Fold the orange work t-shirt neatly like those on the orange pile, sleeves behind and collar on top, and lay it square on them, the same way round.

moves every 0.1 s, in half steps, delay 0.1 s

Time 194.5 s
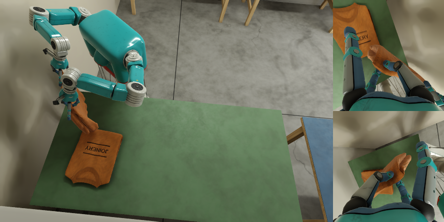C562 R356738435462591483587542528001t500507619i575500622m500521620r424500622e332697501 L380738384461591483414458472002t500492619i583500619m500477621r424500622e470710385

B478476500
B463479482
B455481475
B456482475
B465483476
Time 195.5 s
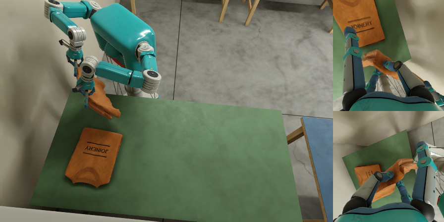C562 R375738450463591481586541531001t500507619i575500622m500521620r424500622e349697515 L400739400462591482415458469002t500492619i583500619m500477621r424500622e490710405

L513492504 B500484551
B500486559
R497498497 L499500498 B501487569
B501489575
L504496502 B501491575
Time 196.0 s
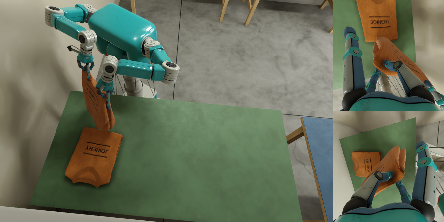C562 R395738440468591473576542550001t500507619i575500622m500521620r424500622e355697497 L431738398467591473424458450002t500492619i583500619m500477621r424500622e518710423

L501496502 B502495571
B503497571
B503498571
R503498501 B503500563
B503503551
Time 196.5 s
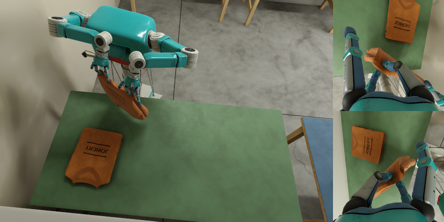C562 R418738435475591466562542567001t500507618i575500622m500521620r424500622e364697479 L464738403475590466439458433002t500492619i583500619m500477621r424500622e541710448

Lm500538472 B502505540
B502506529
B501507515
R497498503 L496496501
R497496505
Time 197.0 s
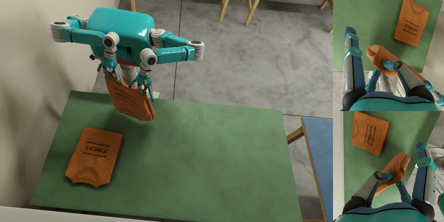C562 R426738433479591464555542572001t500507618i575500622m500521620r424500622e368697473 L474738405478591464445458428002t500492619i583500619m500477621r424500622e547710457

hold
hold
hold
hold
L501496504
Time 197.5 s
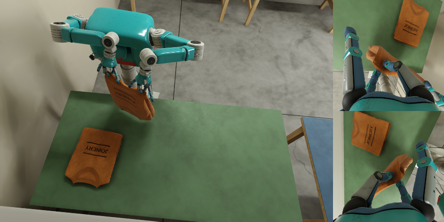C562 R425738433479591464555542572001t500507619i575500622m500521620r424500622e368697473 L473738404478591464445458428002t500492619i583500619m500477621r424500622e546710457

hold
hold
B500500500
hold
hold
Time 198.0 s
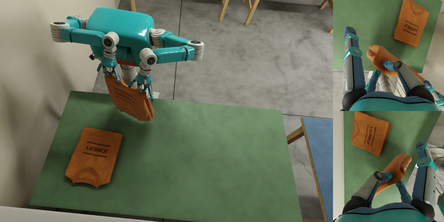C562 R425738432479591464555542572001t500507619i575500622m500521620r424500622e368697472 L473738404478591464445458428002t500492619i583500619m500477621r424500622e546710457

hold
hold
hold
hold
hold
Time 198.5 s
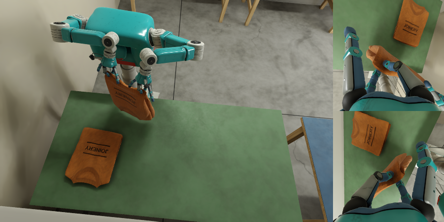C562 R425738433479591464555542572001t500507618i575500622m500521620r424500622e368697473 L473738405478591464445458428002t500492619i583500619m500477621r424500622e546710457

hold
B500500503
B500500511
B500500517
B500501514
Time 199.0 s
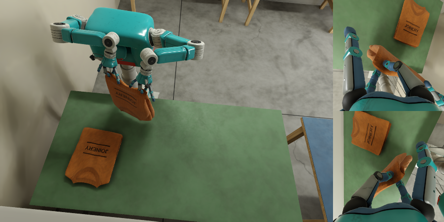C562 R427738432480591464554542573001t500507618i575500622m500521620r424500622e369697471 L476738405479591463447458427002t500492619i583500619m500477621r424500622e548710460

B505502506
B518502502
B533502496
B544501489
B551500488
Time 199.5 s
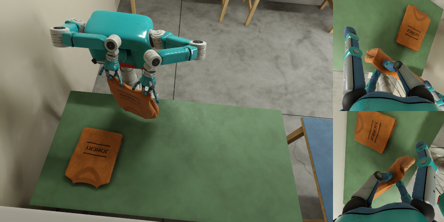C562 R429738420481591463551542575001t500507618i575500622m500521620r424500622e369697456 L479738394480590462449458425002t500492619i583500619m500477621r424500622e548710451

B554500487
B551499488
B542499488
B530499489
B515498491
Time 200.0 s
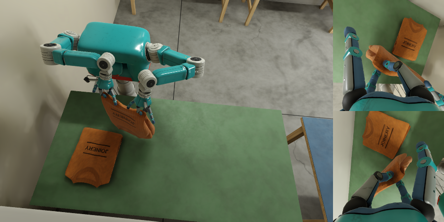C562 R424738395480591463552541575001t500507618i575500622m500521620r424500622e365697434 L473739369480591463448458425002t500492619i583500619m500477621r424500622e544710426

hold
hold
hold
hold
hold
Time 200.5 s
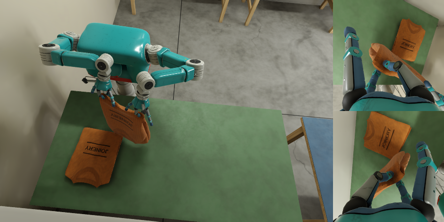C562 R423738395480591463553542574001t500507618i575500622m500521620r424500622e365697433 L472738368479591463447458426002t500492619i583500619m500477621r424500622e543710423

hold
hold
hold
hold
B500500500
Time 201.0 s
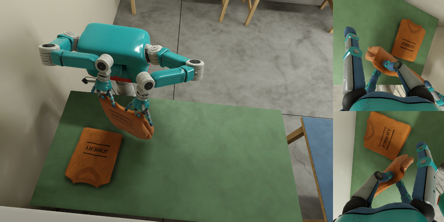C562 R423738395480591463553542574001t500507618i575500622m500521620r424500622e365697433 L472738369479591463447458426002t500492619i583500619m500477621r424500622e543710423

hold
hold
hold
hold
hold
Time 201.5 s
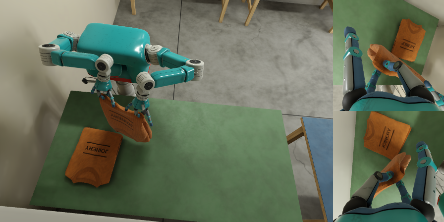C562 R423738395480591463553542574001t500507618i575500622m500521620r424500622e365697433 L472738369479591463447458426002t500492619i583500619m500477621r424500622e543710423

hold
hold
hold
hold
hold
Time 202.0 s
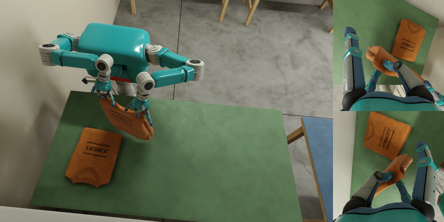C562 R423738395480591463553542574001t500507618i575500622m500521620r424500622e365697433 L472738369479591463447458426002t500492619i583500619m500477621r424500622e543710423

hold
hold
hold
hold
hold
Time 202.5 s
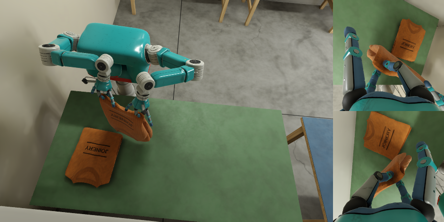C562 R423738395480591463553542574001t500507618i575500622m500521620r424500622e365697433 L472738369479591463447458426002t500492619i583500619m500477621r424500622e543710423

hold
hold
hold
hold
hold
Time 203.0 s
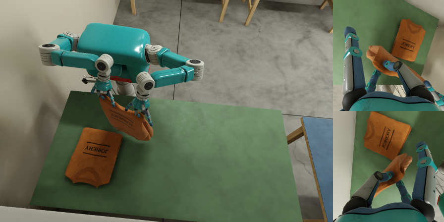C562 R423738395480591463553542574001t500507618i575500622m500521620r424500622e365697433 L472738369479591463447458426002t500492619i583500619m500477621r424500622e543710423

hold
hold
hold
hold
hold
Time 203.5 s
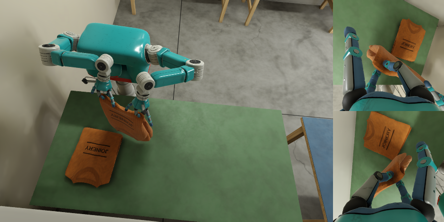C562 R423738395480591463553542574001t500507618i575500622m500521620r424500622e365697433 L472738369479591463447458426002t500492619i583500619m500477621r424500622e543710423

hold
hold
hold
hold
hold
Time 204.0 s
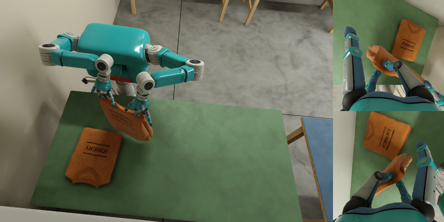C562 R423738395480591463553542574001t500507618i575500622m500521620r424500622e365697433 L472738369479591463447458426002t500492619i583500619m500477621r424500622e543710423

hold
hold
R492496499498498500500 L492496503498498500500
R479496497 L482496503
R466496492496496501500 L470496503496496501500
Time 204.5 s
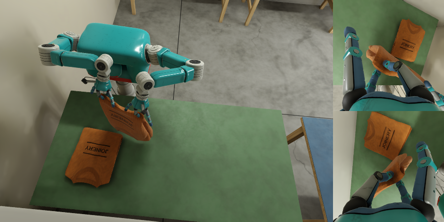C562 R421738395480590462552542574001t500507618i575500622m500521620r424500622e362697433 L470738369479590462448457426002t500492619i583500619m500477621r424500622e542709422

R458496489494494503500 L464496502494494503500
R453496486494494503500 L458496501494494503500
R451496484494494503500 L457494499494494503500
R448496482492494503500 L455494498492494503500
R448496482492494501500 L455496498492492503500
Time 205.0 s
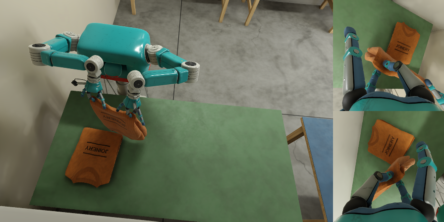C562 R408737390480588456547548574001t500507618i575500622m500521620r424500622e350697433 L459738368480588456453452426002t500492619i583500619m500477621r424500622e535708418

R450496480492492501500 L457496495492492503500
R452498480492492503500 L456496493492494501500
R454496479492494503500 L458496491492494501500
R456496477494494503500 L462496490492492503500
R458496477494492503500 L461496488492492503500
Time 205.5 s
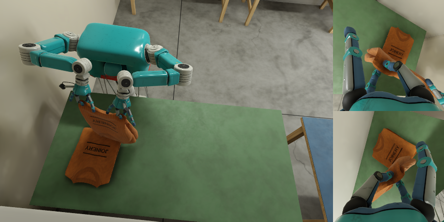C562 R395737383481584450542553574001t500507618i575500622m500521620r424500622e338699435 L448737365481584449459446426002t500492619i583500619m500477621r424500622e526707412

R459496476492492503500 L461496488494494503500
R459496476492494501500 L463496488494494503500
R461496474492494501500 L467496485492494503500
R465496473492494503500 L469496483492494501500
R467498473492494503500 L471496483492492501500e468492493
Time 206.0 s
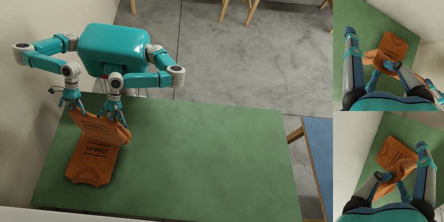C562 R385737376483580443536559572001t500507619i575500622m500521620r424500622e329701437 L438737361482580443464441428002t500492619i583500619m500477621r424500622e516706409

R467496471492492503500 L472496480492492503500
R469496471492492503500 L472496480492494503500
R473498470492494501500 L474496480492494503500
R475498470492494501500 L478496479492494503500
R477496470492492503500 L480496479492492503500
